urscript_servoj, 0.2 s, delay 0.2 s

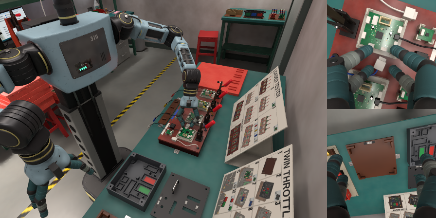R joints 80 79 -72 113 -89 97 123, 418 -359 258, 0 0 -100, 0 100 0, 112, tips 19 -66 131, 19 66 131, -19 66 131, -19 -66 131. L joints 51 60 -75 105 78 -53 66, 467 182 69, 18 -40 -90, -90 -43 2, 25, tips 19 20 131, 19 -20 131, -19 -20 131, -19 20 131. Torso joints 756. Base. Camera 787 -400 707, -48 60 -64, 81 59 -5
servoj([1.3902, 1.3842, -1.2651, 1.9676, -1.5513, 1.7012, 2.1506]) # right
rq_move(0) # right
set_thumb([0.019, -0.066, 0.131]) # right
set_index([0.019, 0.066, 0.131]) # right
set_middle([-0.019, 0.066, 0.131]) # right
set_ring([-0.019, -0.066, 0.131]) # right
servoj([0.8950, 1.0460, -1.3104, 1.8271, 1.3615, -0.9180, 1.1515]) # left
rq_move(199) # left
set_thumb([0.019, 0.020, 0.131]) # left
set_index([0.019, -0.020, 0.131]) # left
set_middle([-0.019, -0.020, 0.131]) # left
set_ring([-0.019, 0.020, 0.131]) # left
set_torso([0.756])
set_base([0.000, 0.000, 0.0000])

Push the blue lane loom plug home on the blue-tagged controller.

servoj([0.7962, 1.0809, -1.2083, 1.6878, 1.8090, -0.8700, 0.5043]) # left
set_thumb([0.019, 0.021, 0.131]) # left
set_index([0.019, -0.021, 0.131]) # left
set_middle([-0.019, -0.021, 0.131]) # left
set_ring([-0.019, 0.021, 0.132]) # left
set_base([0.000, 0.000, 0.0001])
